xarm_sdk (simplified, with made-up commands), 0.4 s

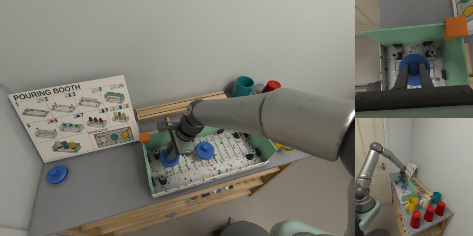R 543 -154 113, 36 26 -90, 59 -81 0, 22. Base. Camera 412 101 682, 22 -58 -78, -94 -35 -1
arm.set_servo_cartesian([543.5, -153.9, 112.9, 180.0, -26.1, 36.0])
arm.set_gripper_position(173)
base.move(0.0, 0.0, 0.0)

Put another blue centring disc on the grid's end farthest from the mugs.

arm.set_servo_cartesian([542.4, -153.7, 97.5, 180.0, -26.1, 36.0])
arm.set_gripper_position(143)
